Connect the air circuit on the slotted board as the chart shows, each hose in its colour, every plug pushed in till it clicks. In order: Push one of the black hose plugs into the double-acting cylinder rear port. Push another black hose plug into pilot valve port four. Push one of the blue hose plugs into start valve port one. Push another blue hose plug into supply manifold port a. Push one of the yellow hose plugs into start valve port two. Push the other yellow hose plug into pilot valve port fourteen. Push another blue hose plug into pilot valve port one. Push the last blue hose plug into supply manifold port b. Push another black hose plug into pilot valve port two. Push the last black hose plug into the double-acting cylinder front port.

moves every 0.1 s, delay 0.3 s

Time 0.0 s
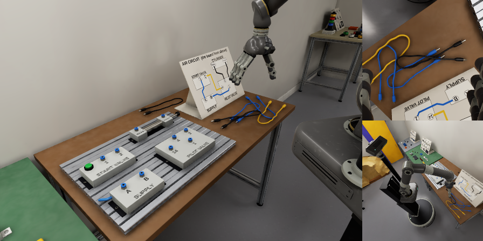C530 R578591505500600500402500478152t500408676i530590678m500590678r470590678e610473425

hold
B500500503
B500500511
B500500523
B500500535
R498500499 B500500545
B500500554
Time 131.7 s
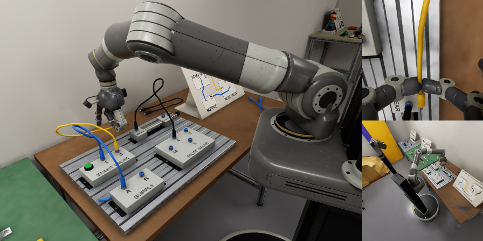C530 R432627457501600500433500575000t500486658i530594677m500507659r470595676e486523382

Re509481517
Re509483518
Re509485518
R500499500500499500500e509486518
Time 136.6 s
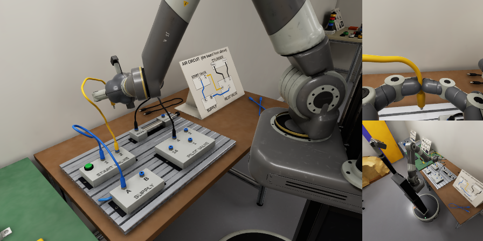C530 R439585449446533578582500557000t500486657i530594677m500507659r470595676e523476385

R544510478508516503500
R547512478507515502500
R549514479506515502500
R548516481506514501500
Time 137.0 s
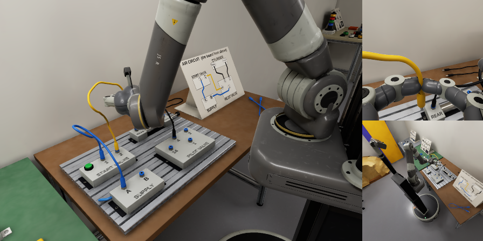C530 R456587440465520592594500535000t500486657i530594677m500507659r470595676e517482372

R544519485506514501500
R538522492505513501500e482528476
R530524499503510500500
R521525506502508500500
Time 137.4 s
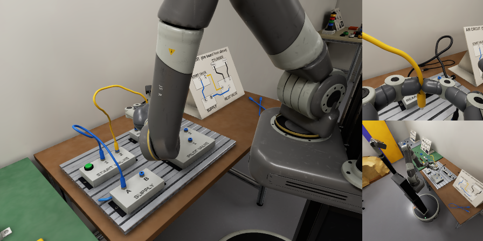C530 R475593432481512597598500519000t500486657i530594677m500507659r470595676e513491357

R513524510501506500500
R505520511
R502515511500501500500
R500510508
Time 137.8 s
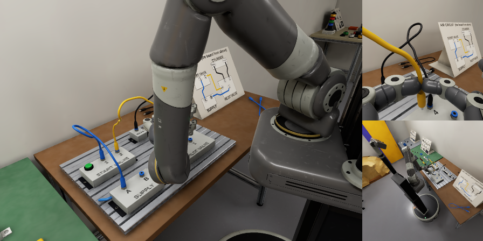C530 R488604433495507600600500505000t500486657i530594677m500507659r470595676e505502352

R500506504
hold
hold
hold
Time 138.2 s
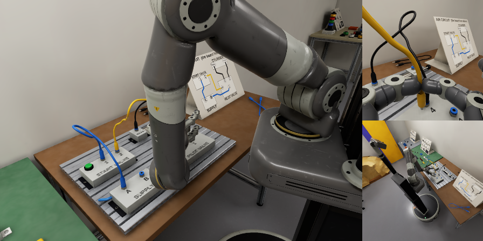C530 R488609436496506600600500504000t500486657i530594677m500507659r470595676e501508352

R500502496
R499505492
R499508486
R500509484e499508493
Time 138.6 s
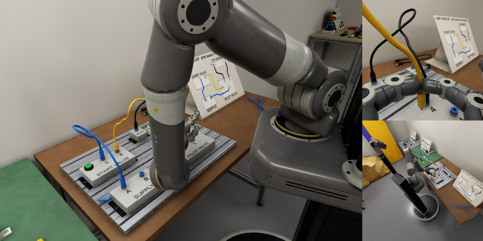C530 R488609436496507600600500504000t500486657i530594677m500507659r470595676e501508352

R500509487
R500508494
R500508500
R500507504
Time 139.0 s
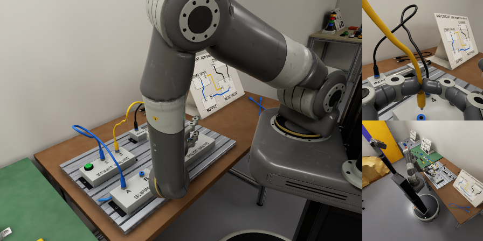C530 R488613430496507600600500504000t500486657i530594677m500507659r470595676e500511349

R500505505
R500504503
R501503502
R502502501
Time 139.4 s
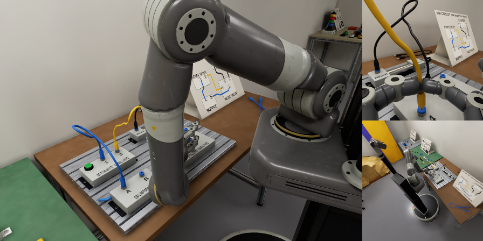C530 R488616430496507600600500504000t500486657i530594677m500507659r470595676e499514348

R502501501
R502502501
hold
hold
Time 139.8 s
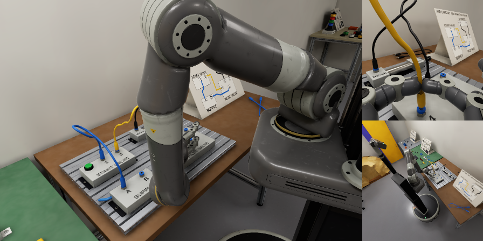C530 R488618431496507600600500504000t500486657i530594677m500507659r470595676e498515348

hold
R500501501
R500503501499500500500
R500506500
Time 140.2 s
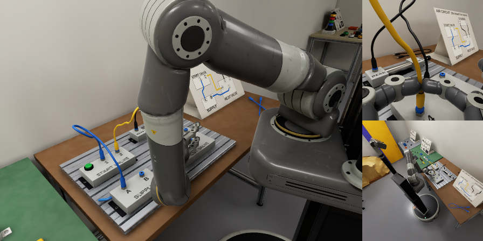C530 R489618431496507600600500504000t500486657i530594677m500507659r470595676e498516348

R500507500
R500508500
R500509500
R501509500
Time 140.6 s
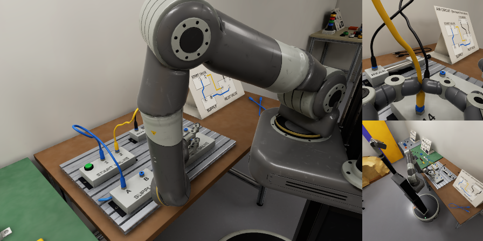C530 R489620431496508600600500504000t500486657i530594677m500507659r470595676e497517348

R501510499
R500511499
R499511498
R500508498
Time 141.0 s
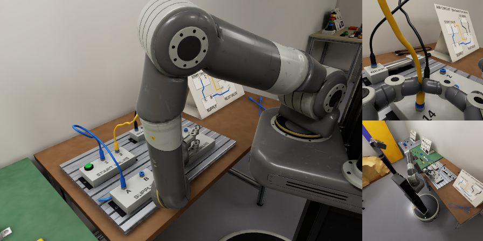C530 R489622432496507600600500504000t500486657i530594677m500507659r470595676e497519348

hold
Rt500513492m500480487
Rt500511494i500502499m500483490r500502499
Rt500509495i500505497m500486492r500504498
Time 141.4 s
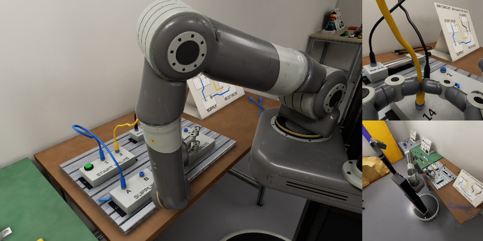C530 R489623432496507600600501504000t500486658i530594677m500507659r470595676e496520348

Rt500507497i500508496m500490495r500507496
Rt500505498i500510495m500493497r500510495
Rt500504498i500512494m500495497r500512494
Ri500511493r500511494
Ri500509494m500494497r500509494
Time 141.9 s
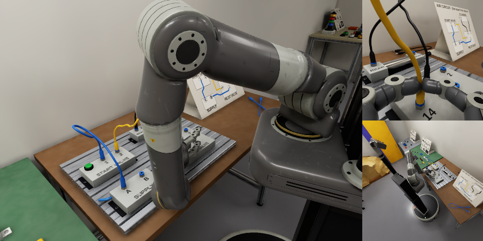C530 R489623432496508600600501504000t500486659i530603672m500508660r470603672e496520348

Ri500506495r500506496
Ri500505497r500505497
Rr500503498
Ri500502499
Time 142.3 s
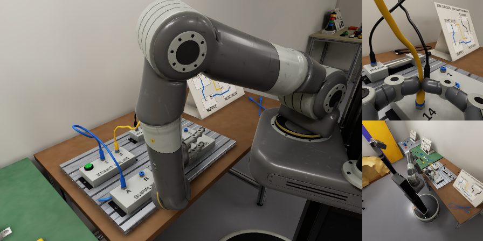C530 R489623432496507600600500504000t500485659i530613666m500508660r470614666e496520347

Rr500503498
R499500500i500501499r500501499
Ri500501499
Ri500500499
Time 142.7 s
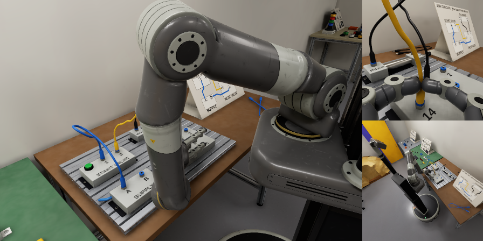C530 R489623432496507600600500504000t500485659i530616664m500508661r470617663e496520347

Rt500505497i500499501m500493496r500499501
R500502500i500498501m500492496r500498501
R500500500t500506496i500497502m500491495r500497502
hold
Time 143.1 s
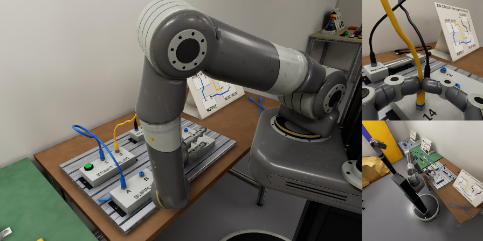C530 R489622432496508600600500504000t500485659i530616664m500508661r470616664e496520348

Rt500507496i500497502m500490494r500498502
Rm500489494r500497502
R500500500t500508495i500497502
Ri500497502m500488493
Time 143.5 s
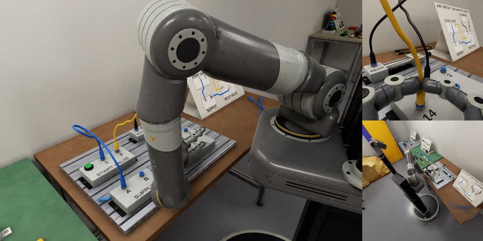C530 R489622432496508600600500504000t500486659i530613666m500508660r470614666e497519348

Rt500509495i500497502r500498501
Ri500497502m500486492r500497502
Rt500509494i500497502r500497502
R500503499t500507495i500501500m500490493r500501500
R500507498t500499497i500509494m500502497r500509494
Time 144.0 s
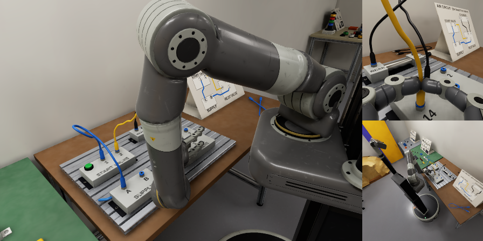C530 R489622432496508600600500504000t500486659i530609668m500508660r470610668e497519348

R500507498t500491499i500514490m500513499r500515489
Rt500489500i500514489m500515500r500513490
Rt500490501m500516501r500509493
Rm500513502
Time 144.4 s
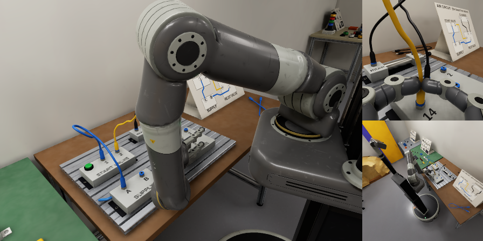C530 R488623432496507600600500504006t500482657i530618663m500512658r470619662e496521347

R501501500t500498500m500504501
Rm500499500
R500499500r500502498
R500498500
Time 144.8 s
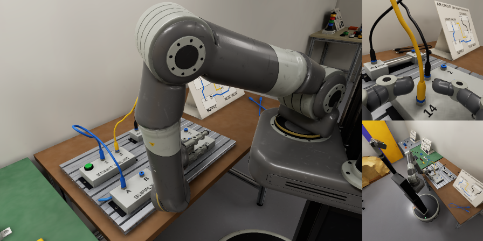C530 R489624431496508600600500504027t500475658i530624657m500525660r470623658e496522347

R500496499
R500496497
R500495493
R501494488
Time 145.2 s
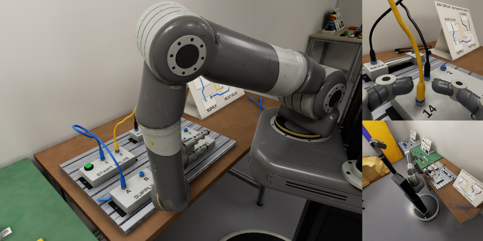C530 R489623431496508600600500504025t500475658i530624657m500523660r470623659e496521347

R501494481
R501494474
R501493471e511492488
R501489470e512490490
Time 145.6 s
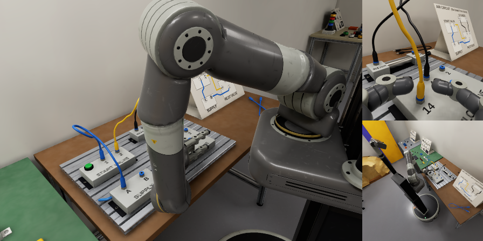C530 R489621424496508600600500504025t500475658i530625657m500523660r470623659e499518344

R500482475500500500500e515482494
R499474483499499500500e517473501
R494466496496497500500
R489459509494496499500
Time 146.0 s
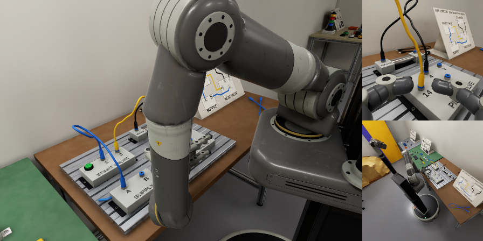C530 R489616413495508600600500505025t500475658i530625657m500523660r470623659e505512340

R485458519492495499500
R482460525491493499500
R479462529491492499500
R476463534491491499500
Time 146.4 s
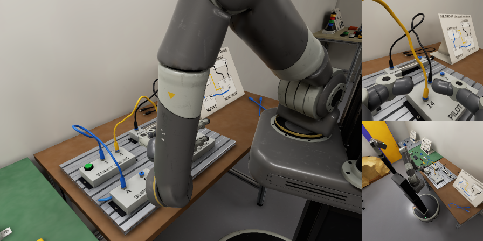C530 R484599415490518598599500511025t500475658i530625657m500523660r470623659e516491351

R473463538490489498500
R471465542491488498500
R471468544493488498500
R469471545494488498500
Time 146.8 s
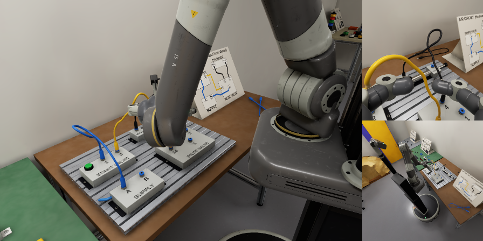C530 R473582430477533592597500524025t500475658i530625657m500523660r470623659e534472373

R468473546494487498500
R469476548494486499500
R469479549495486499500
R469481549496486498500
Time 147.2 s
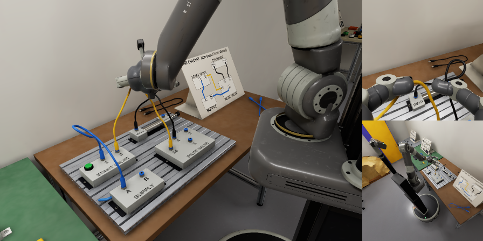C530 R460570450463543583591499541024t500475658i530625657m500523660r470623659e548464386

R470483550497486498500
R473485550496485498500
R479489546496485498500
R489493532496489498500
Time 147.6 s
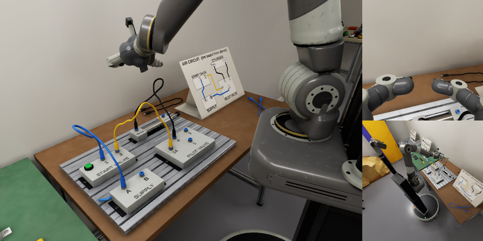C530 R444560474447549569579500561024t500475658i530625657m500523660r470623659e551464393

R497497518497492498500
R500497512498493498500
R501498512497494497500
R500499513497494497500
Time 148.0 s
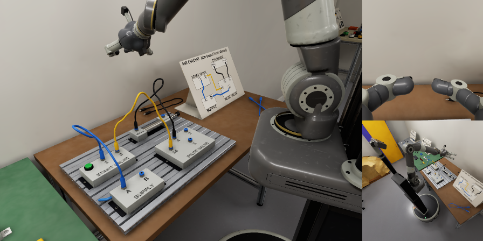C530 R440557487439554558569500573024t500475658i530625657m500523660r470623659e549465398

R502499512497494497500
R509499509497494497500
R512499505497494497500
R513499505497494496500
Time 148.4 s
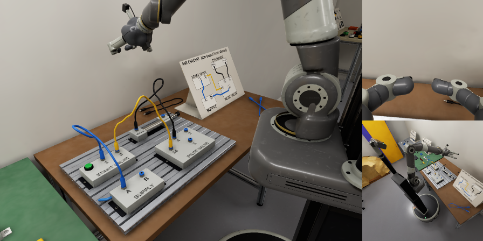C530 R441557492437559551563500578024t500475658i530625657m500523660r470623659e551465404

R512500505497493496500
R512501505497493496500
R523501506496491494500
R541502504494487490500
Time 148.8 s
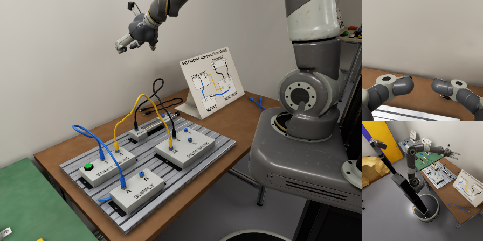C530 R446557493436564542555500583024t500475658i530625657m500523660r470623659e557465409

R555503505494484489500
R560503508495482488500
R560503511495481488500
R558503515496480488500
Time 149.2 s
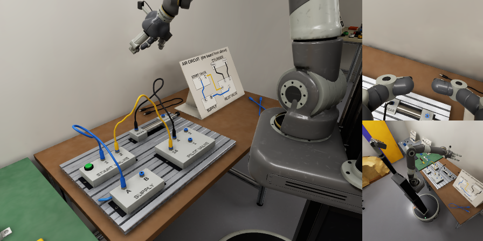C530 R463558495439575526539500592024t500475658i530625657m500523660r470623659e563464409

R558502520497479489500
R557501523498478489500
R556501526499477489500
R555502528500477489500
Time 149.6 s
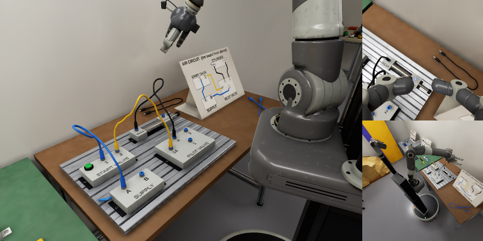C530 R492559502449586503505499600024t500475658i530625657m500523660r470623659e566465415

R554503530501476490500
R552504532502475491500
R550506533503475491500
R549508533503475492500
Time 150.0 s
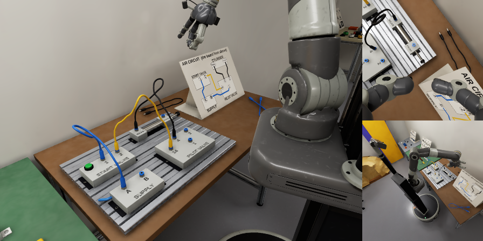C530 R513560512462592490474499597024t500475658i530625657m500523660r470623659e568470428

R548509532504475493500
R546511532505475493500
R544513531505474494500
R542516531505474495500
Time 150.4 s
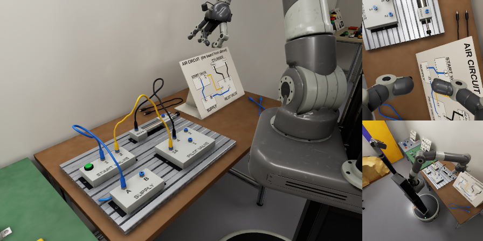C530 R538563528479596483436499577024t500475658i530625657m500523660r470623659e570478442

R541520531506474495500
R540522530506474496500
R538524529506474497500
R536528528506474498500
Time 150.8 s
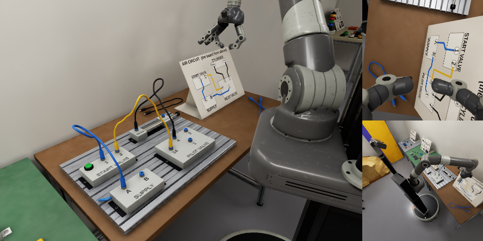C530 R555570540491598485413499549024t500475658i530625657m500523660r470623659e574486454

R534532527505474499500
R532535525505474499500
R531539524505474500500
R529543523505474500500
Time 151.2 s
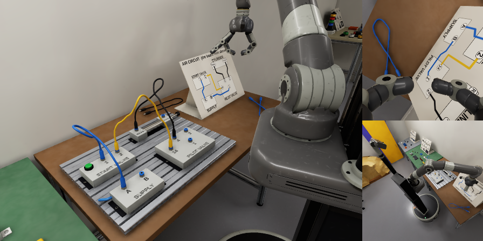C530 R572582553498599490401499511024t500475658i530625657m500523660r470623659e580496463

R526547521505475500500
R523550519504475501500e521529514
R520551516503477501500e521532514
R516550514503481501500
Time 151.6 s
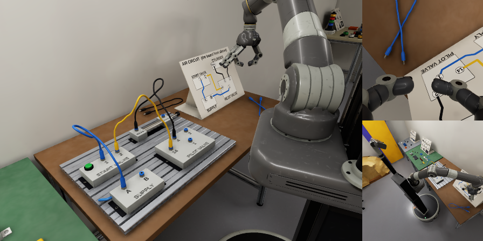C530 R586603564501600496406499466024t500475658i530625657m500523660r470623659e586507470

R511545510503485501500
R506537506502489500500
R503526504502494500500
R501516502
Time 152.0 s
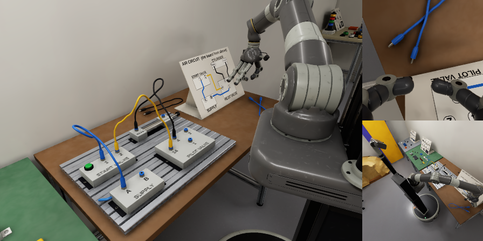C530 R593624569500600498419499442024t500475658i530625657m500523660r470623659e594522476

R500508500
hold
hold
hold
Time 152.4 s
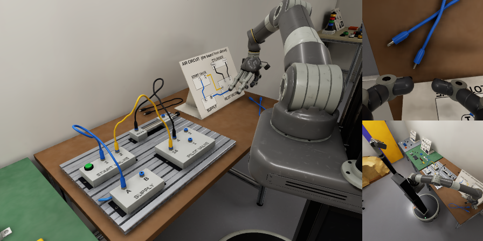C530 R594631570500600499421499439024t500475658i530625657m500523660r470623659e594527478

R503503496500498500500
R506507491500495500500
R510512484500492500500
R511517480500490500500
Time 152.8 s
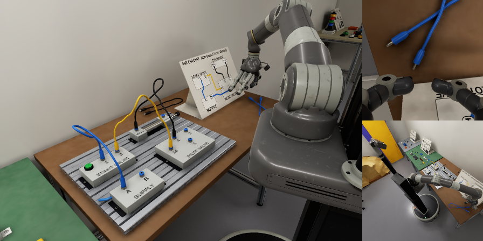C530 R595632569500600499422500437024t500475658i530625657m500523660r470623659e595526478

R510521482501491501500
R507523488501493501500
R505521494500497500500
R501517498
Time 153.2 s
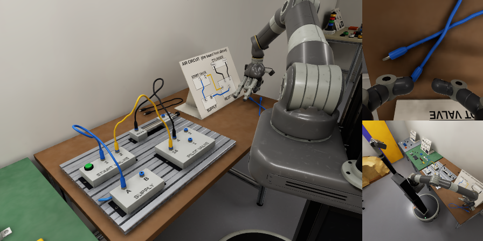C530 R599640561500600500431500428024t500475658i530625657m500523660r470623659e600522475

R500511499
R500506500
hold
hold
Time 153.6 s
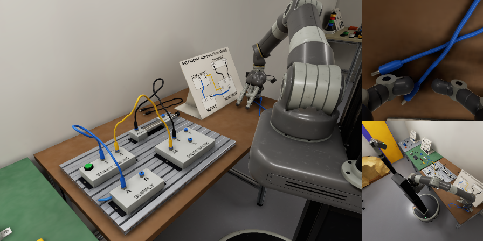C530 R600647560500600500432500426024t500475658i530625657m500523660r470623659e602526476

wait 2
Rt500504500m500495500r500502498
hold
Rm500495500
Rt500504500m500495500
